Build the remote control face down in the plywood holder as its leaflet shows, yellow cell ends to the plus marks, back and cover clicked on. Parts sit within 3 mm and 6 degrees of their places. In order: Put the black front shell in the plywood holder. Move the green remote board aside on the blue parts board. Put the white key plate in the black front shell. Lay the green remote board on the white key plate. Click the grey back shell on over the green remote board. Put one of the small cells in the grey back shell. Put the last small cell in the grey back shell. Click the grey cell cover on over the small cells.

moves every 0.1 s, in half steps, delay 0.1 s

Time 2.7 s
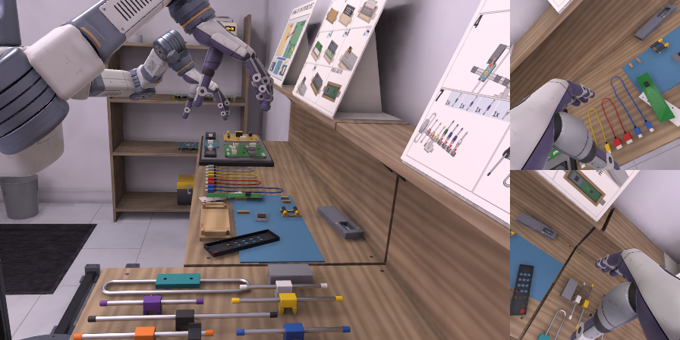C516 R492521436500600500600500510096t515488623i521606624m504606625r487607622l472604602e431516372 L466548559500600500400500490096t515512623i521394624m504394625r487393622l472396602e401534621

hold
B500501496
B500505485
B500510469
B500515454
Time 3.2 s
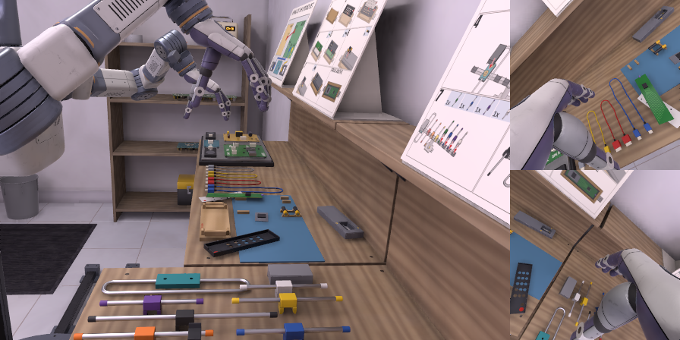C516 R490521433500600500600500507096t515488623i521606624m504606625r487607622l472604602e429516372 L468548557500600500400500493096t515512623i521394624m504394625r487393622l472396602e403534621

B499518442
B498521433
B497523427
B496524425
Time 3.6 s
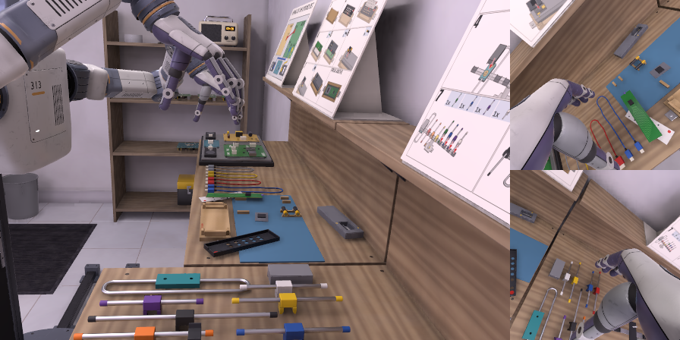C516 R478521418500600500599500490096t515488623i521606624m504606625r487607622l472604602e409516368 L477548543500600500401500510096t515512623i521394624m504394625r487393622l472396602e422534618

B495523427
B494521432
B494518440
B494514453
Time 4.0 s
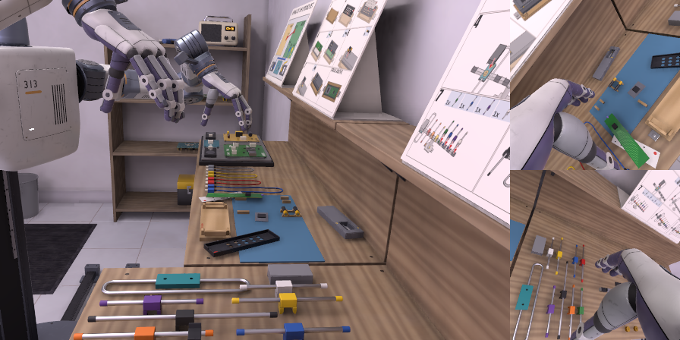C516 R458521403500600500595500470096t515488623i521606624m504606625r487607622l472604602e379516368 L483548526500600500405500530096t515512623i521394624m504394625r487393622l472396602e446534610

B495509467
B498505482
hold
hold
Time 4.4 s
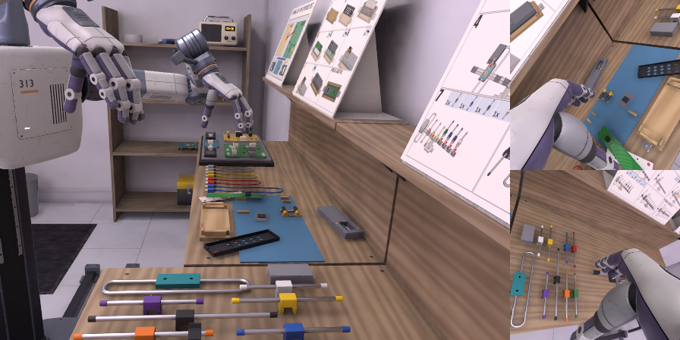C516 R448521398500600500592500462096t515488623i521606624m504606625r487607622l472604602e364516370 L484548518500600500408500538096t515512623i521394624m504394625r487393622l472396602e456534604

hold
hold
hold
hold
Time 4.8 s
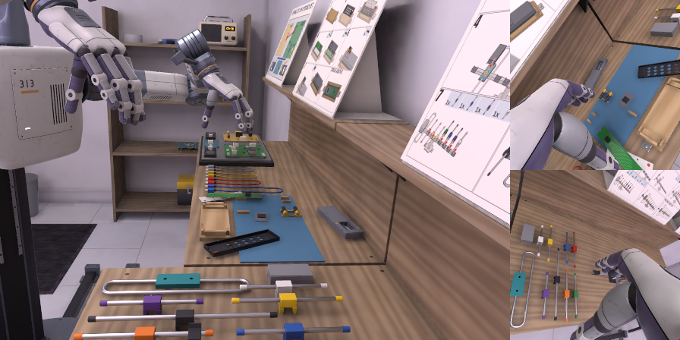C516 R448521398500600500593500462096t515488623i521606624m504606625r487607622l472604602e365516370 L484548518500600500407500538096t515512623i521394624m504394625r487393622l472396602e455534604

hold
hold
Li501500500r500511501l500502501
Li502500500m501500500r500542494l502524507
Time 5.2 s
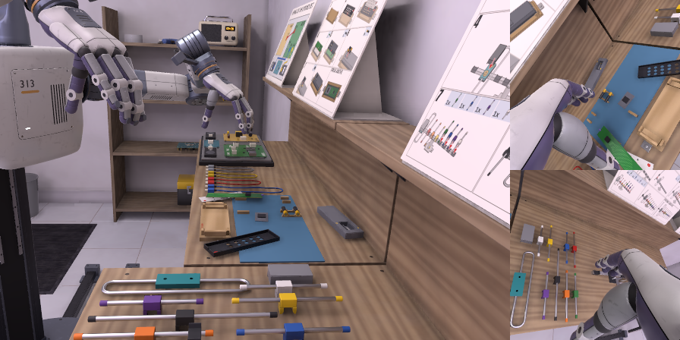C516 R448521398500600500593500462096t515488623i521606624m504606625r487607622l472604602e365516370 L484548518500600500407500538096t515512623i521394624m504394625r488394622l472396602e455534604

Li502500500m502500500r502563467l506554496
Lr503549448l507560468
Lr502521458l504537455
Ll501510466
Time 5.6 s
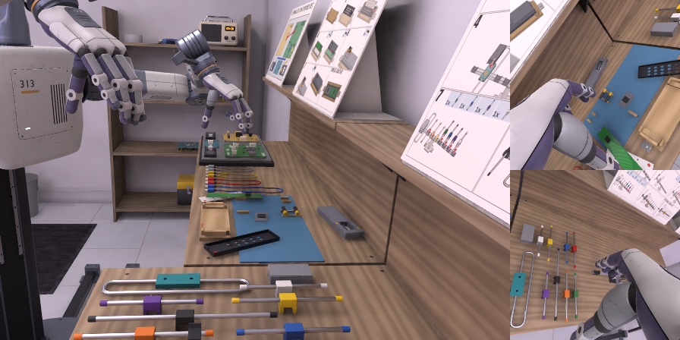C516 R448521398500600500593500462096t515488623i521606624m504606625r487607622l472604602e365516370 L484548518500600500407500538096t515512623i523394624m506394625r490460579l478460585e455534604

Ll500500487
Lt500499500i501501500m500501500r500499495l501498494
L502504498t500488501i500515501m500512500
L503510492500502500500i500515501
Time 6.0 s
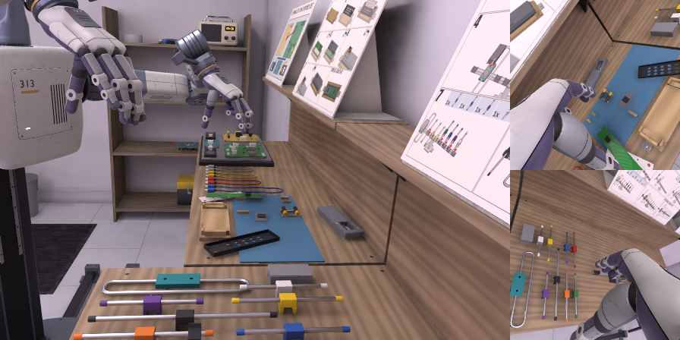C516 R448521398500600500593500462096t515488623i521606624m504606625r487607622l472604602e365516370 L484548518500600500407500538096t515511623i524396625m506395625r490460568l479461561e455534604

L506520479500506500500t500486501i500513500m500512500
L512528466500512500500t500488500i500504500m500512500
L518538448500518500500t500494500i500505500m500510500
L524544429500524500500t500495500i500505500m500505500
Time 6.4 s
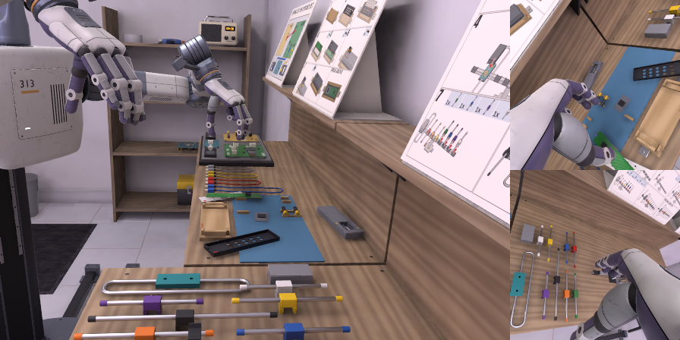C516 R448521398500600500593500462096t515488623i521606624m504606625r487607622l472604602e365516370 L485553514500600500410500543066t515493624i523412625m506412625r490460566l479460560e457535602

L528550414500526500500t500496500i500502500
L531556406500530500500t500486499i500505500m500505499r500500498l500500498
L533560402498532498500t500495500i500503500m500503500r500500499l500501500
L533562404498532498500t500503500i500501500m501500500r500500501
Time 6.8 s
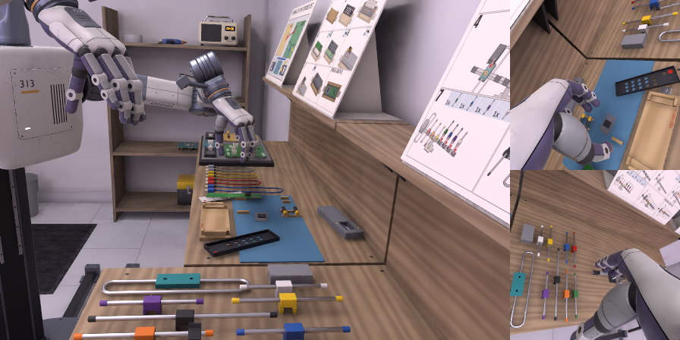C516 R448521398500600500593500462096t515488623i521606624m504606625r487607622l472604602e365516370 L491563497499600501419499559051t515484624i523418625m506418625r490460565l479460559e462541591

L533566404498530498500r500500501l500500501
L533566406500530498500
L530568410500528498500i500499500e510524432
L529568418498526498500
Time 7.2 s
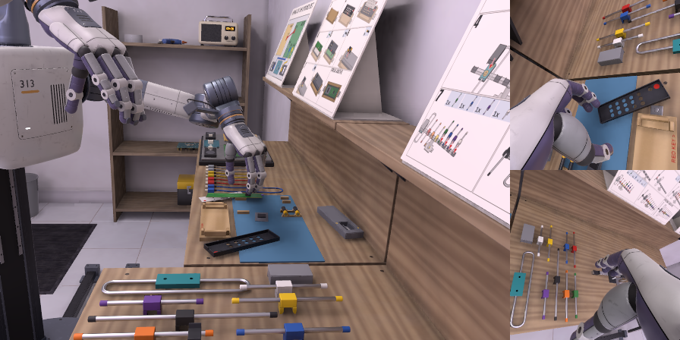C516 R448521398500600500593500462096t515488623i521606624m504606625r487607622l472604602e365516370 L498576478500600501434499575057t515490624i523417625m507417625r490460566l479461560e465548576

L523562433498522500500
L517556452498516500500
L510542469498510498500
L506532483500506498500
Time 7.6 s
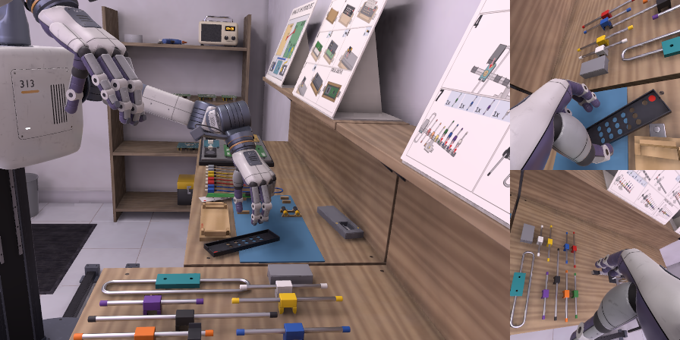C516 R448521398500600500593500462096t515488623i521606624m504606625r487607622l472604602e365516370 L502588465499600500445500583058t515490624i523417625m507417625r490460566l479461560e466552565

L503516494
hold
L500502500
hold
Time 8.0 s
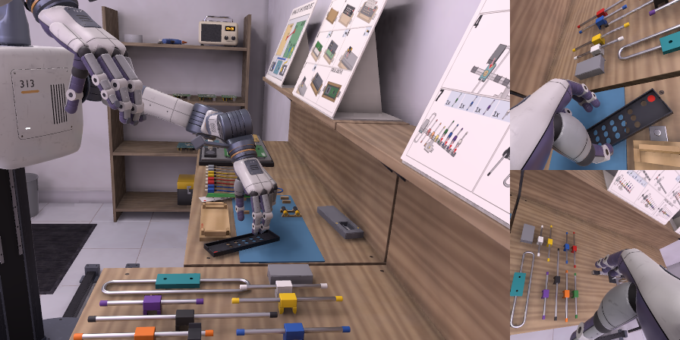C516 R448521398500600500593500462096t515488623i521606624m504606625r487607622l472604602e365516370 L502591464500600500446500584058t515490624i523417625m507417625r490460566l479461560e466554563

hold
L498504500
L496512500
L496526498
L496534498498498500500
L498538498
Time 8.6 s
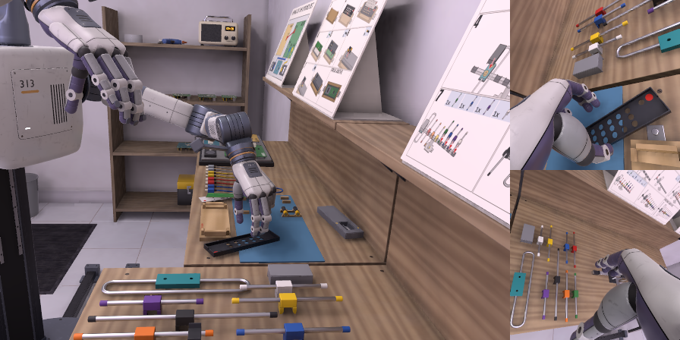C516 R448521398500600500593500462096t515488623i521606624m504606625r487607622l472604602e365516370 L502593464500600500446500584058t515490624i523417625m507417625r490460566l479461560e465555563

L500534500
L500526500
L500514500
L500506500
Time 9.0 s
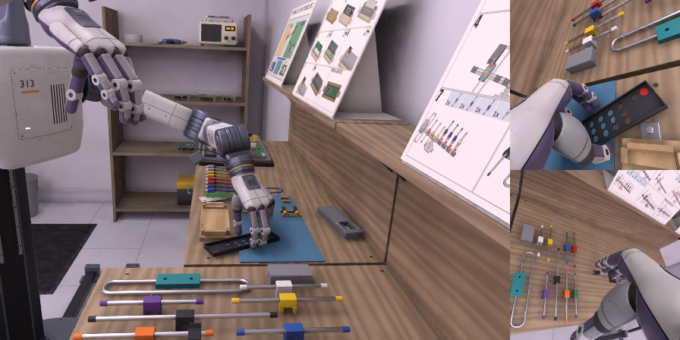C516 R448521398500600500593500462096t515488623i521606624m504606625r487607622l472604602e365516370 L501600464500600499446501584058t515490624i523417625m507417625r490460566l479461560e464559563

hold
Lt500494500i500505500m500505500
hold
Li500505500m500505500
Lt500495500i500505500m500505500
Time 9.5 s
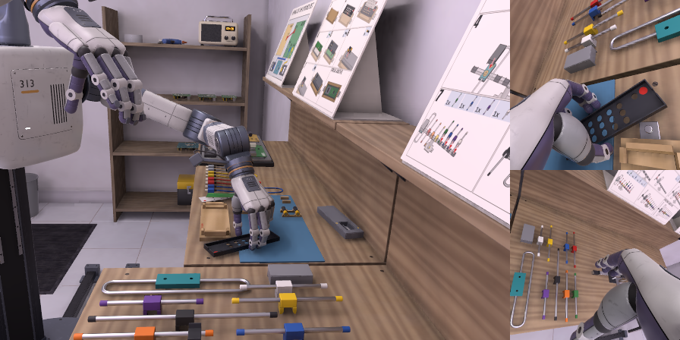C516 R448521398500600500593500462096t515488623i521606624m504606625r487607622l472604602e365516370 L501600464500600499446501584053t515488624i523421625m507420625r490460566l479461560e464559563

hold
Lt500495500
Lt500496500
Lt501492499i500503499m499503499r500500498l500500498
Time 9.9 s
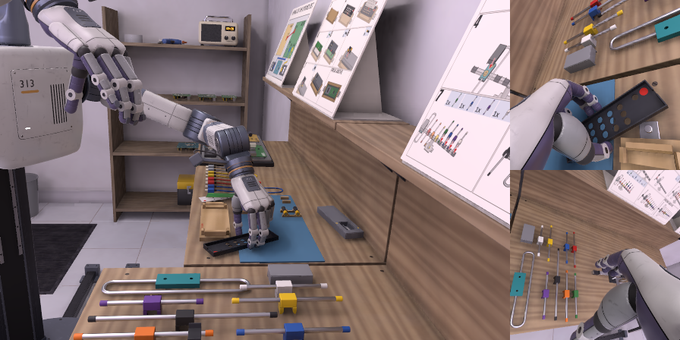C516 R448521398500600500593500462096t515488623i521606624m504606625r487607622l472604602e365516370 L501600464500600499446500584047t515487625i523425625m507425625r490460566l479461560e464559563

Lt501488499i500505499m499505499r500500497l501500497
Lr500500497
Lt500489499i500505500r500500497l501499497
Lt500488499r500500497
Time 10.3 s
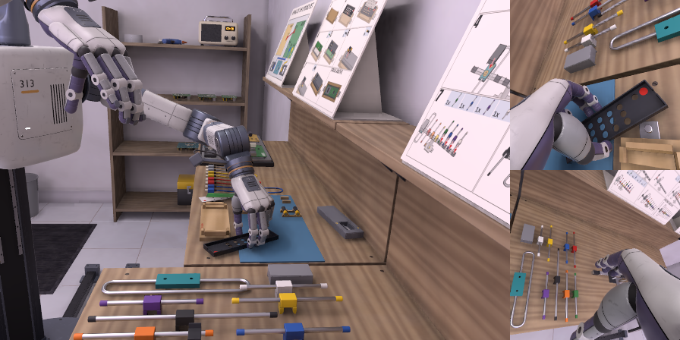C516 R448521398500600500593500462096t515488623i521606624m504606625r487607622l472604602e365516370 L501600464500600500446500584044t515486624i524426625m506426625r490460563l479461557e464559563

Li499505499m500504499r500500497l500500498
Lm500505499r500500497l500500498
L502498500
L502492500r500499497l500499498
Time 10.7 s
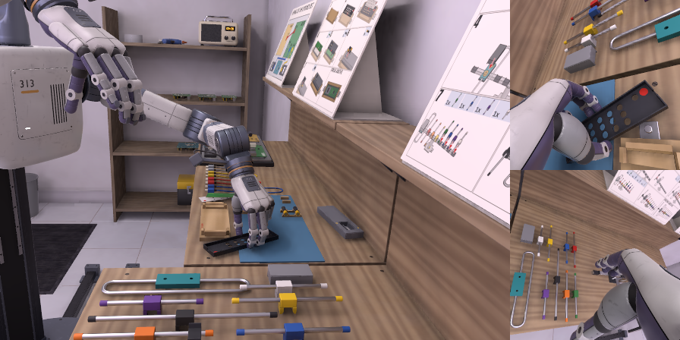C516 R448521398500600500593500462096t515488623i521606624m504606625r487607622l472604602e365516370 L501600464500600499446500584044t515486625i523427625m506427625r490460559l479460554e464559563

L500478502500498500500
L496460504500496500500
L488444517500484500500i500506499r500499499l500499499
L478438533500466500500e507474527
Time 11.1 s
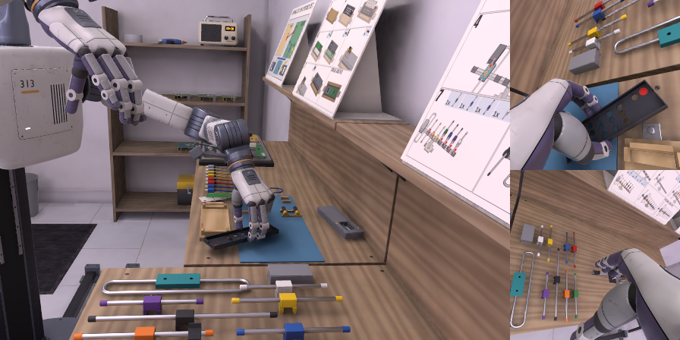C516 R448521398500600500593500462096t515488623i521606624m504606625r487607622l472604602e365516370 L501595464500600499444500583044t515485625i523426625m506427625r490459557l478459552e464557563

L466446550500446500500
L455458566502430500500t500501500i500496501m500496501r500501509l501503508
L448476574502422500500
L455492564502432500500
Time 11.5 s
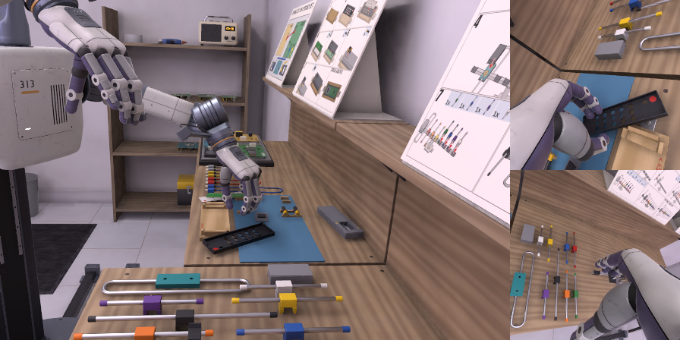C516 R448521398500600500593500462096t515488623i521606624m504606625r487607622l472604602e365516370 L494585475500600499417501556034t515477624i523429625m506428625r490460562l479461556e465554570

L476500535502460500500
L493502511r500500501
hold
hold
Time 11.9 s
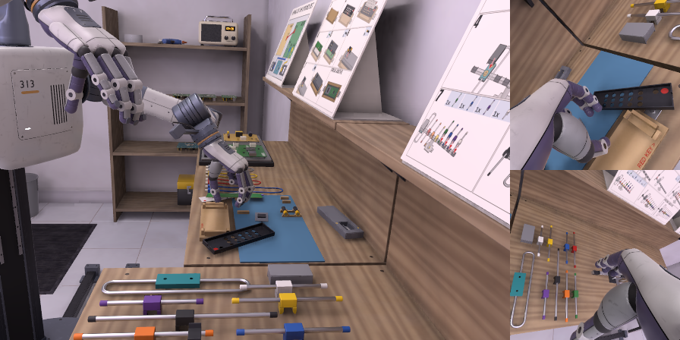C516 R448521398500600500593500462096t515488623i521606624m504606625r487607622l472604602e365516370 L490585481501600500406501534040t515481624i523426625m506425625r490460566l479461559e464555572

L502492498500504500500t500502500i500497500m500498500
L505484493502508502500t500509500i500491500m500491500
L516480480504522504500
L526484465507536507500
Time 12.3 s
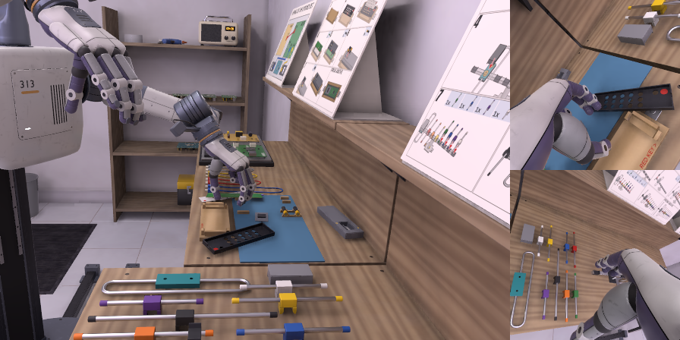C516 R448521398500600500593500462096t515488623i521606624m504606625r487607622l472604602e365516370 L490583481500600501407500537051t515486624i523420626m506420626r490460566l479461559e464555571

L539496451507552511500
L542512445510560515500
L539530451508554513500
L528540463505542509500
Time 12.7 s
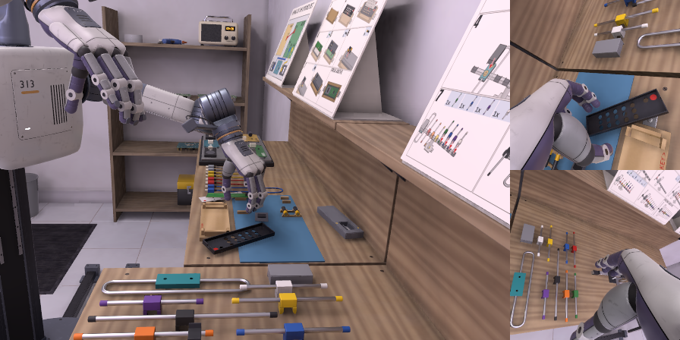C516 R448521398500600500593500462096t515488623i521606624m504606625r487607622l472604602e365516370 L497583471493599509426489567057t515489624i523417625m506416625r490460566l479461559e467551565

L516538480501524506500
L505530493500510502500
L500516500
L500506500
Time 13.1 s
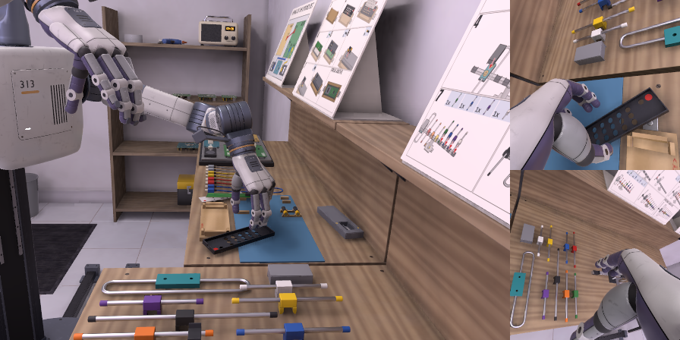C516 R448521398500600500593500462096t515488623i521606624m504606625r487607622l472604602e365516370 L500590468491599511437486577057t515489624i523417625m506416625r490460566l479461559e466553560

hold
hold
L500506500
L500514500
L500526500500502502500
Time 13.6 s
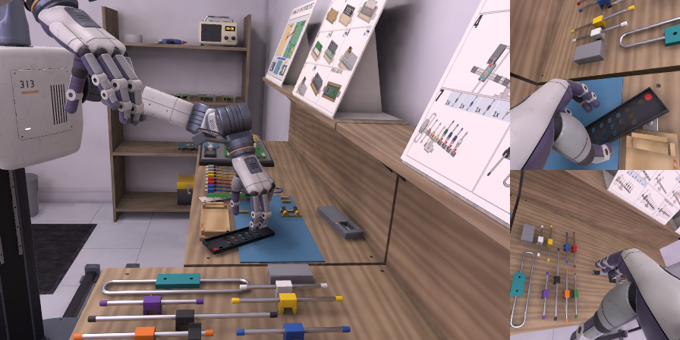C516 R448521398500600500593500462096t515488623i521606624m504606625r487607622l472604602e365516370 L500591468491599511437486577057t515489624i523417625m506416625r490460566l479461559e466553560

L500534498
L500538498
L500534500
L500524500
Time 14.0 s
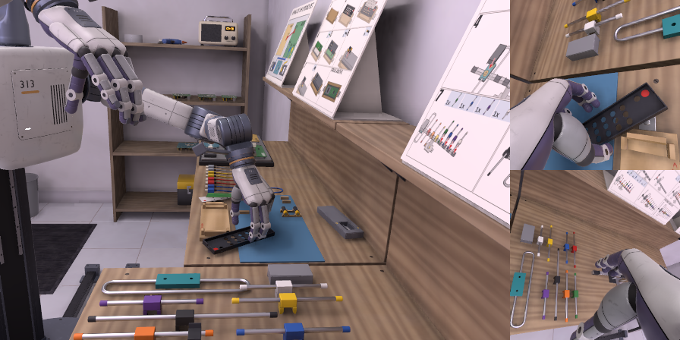C516 R448521398500600500593500462096t515488623i521606624m504606625r487607622l472604602e365516370 L500597467491599511438485577057t515489624i523417625m506416625r490460566l479461559e465556559

L500514500
L500506500
hold
Lt500493500i500505500m500506500
Lm500510500
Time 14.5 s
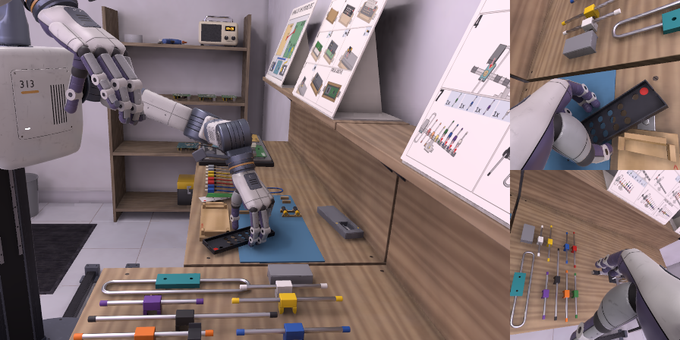C516 R448521398500600500593500462096t515488623i521606624m504606625r487607622l472604602e365516370 L500599468491599511438486577057t515489624i523417625m506417625r490460566l479461559e465557560

Lm500505500
L498504502t500496500i500505500m500505500
Lt500501500i500505500m501500500
Li500505500
